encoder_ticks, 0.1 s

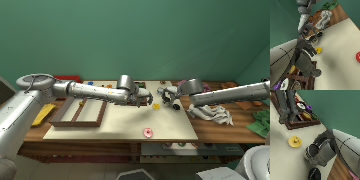R joints 77 89 -109 132 27 -36 78, 544 -320 64, 0 0 -100, 96 29 0, 47, tips 14 19 134, 25 83 135, 7 82 135, -11 45 63. L joints 80 33 -84 117 56 -47 38, 511 -137 88, 1 -3 -100, -27 96 -4, 60, tips 12 -12 134, 25 -89 136, 7 -89 135, -11 -43 71. Torso joints 659. Base. Camera 138 -16 565, 74 -12 -67, -16 -99 0
2930,3060,807,3549,2359,1642,2939,47,14,19,134,25,83,135,7,82,135,-11,45,63,2960,2420,1088,3383,2684,1517,2481,60,12,-12,134,25,-89,136,7,-89,135,-11,-43,71,659,0,0,2048

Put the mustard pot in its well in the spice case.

2994,3030,803,3559,2436,1628,2890,32,15,36,131,24,74,134,7,74,133,-11,46,61,2931,2423,1075,3473,2612,1491,2526,60,12,-12,134,25,-89,136,7,-88,135,-11,-43,72,660,0,0,2048
